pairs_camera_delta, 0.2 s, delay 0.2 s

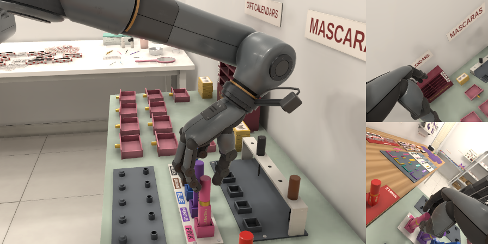R 39 97 630, 0 92 39, -96 11 -25, 22, tips 16 28 123, 25 66 124, 6 66 125, -13 41 66. L -25 -355 983, 0 92 39, -99 5 -11, 96, tips 17 13 122, 29 -106 123, 6 -107 125, -18 -107 121. Base. Camera 448, 0 -92 -39

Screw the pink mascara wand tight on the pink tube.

R: position x=+0 y=+0 z=+0 rotation rx=-0.1 ry=+0.1 rz=+0.0 grip=-11 thumb thumb_x=+0 thumb_y=+6 thumb_z=+0 index index_x=+0 index_y=-6 index_z=+0 middle middle_x=+0 middle_y=-8 middle_z=+0 ring ring_x=+0 ring_y=+0 ring_z=+0 | L: position x=+0 y=+0 z=+0 | base forward=+0 left=+0 turn_left=+0.0
